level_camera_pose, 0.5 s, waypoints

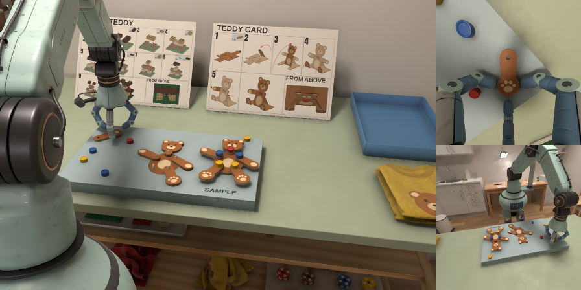R -293 612 1101, 0 100 -1, -8 1 100, 46, tips 0 -31 133, 27 15 133, -27 16 132. Base. Camera 657, 1 51 86, 100 -1 0
R427653525500600499492501600046t500500500i500500500m500500500 B500500500

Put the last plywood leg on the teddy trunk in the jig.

R426656525500600499492501600046
